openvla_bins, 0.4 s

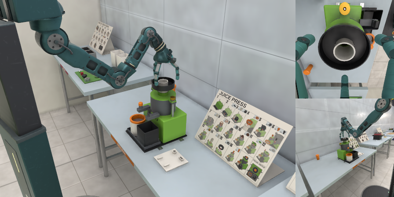R 81 -109 1321, 3 89 46, -100 3 0, 133, tips 0 -74 152, 65 37 153, -65 37 153. Base. Camera 860, -2 -89 -46

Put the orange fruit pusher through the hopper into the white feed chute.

102 112 126 128 116 121 185 128 138 128 118 122 128 137 123 128 128 128 128
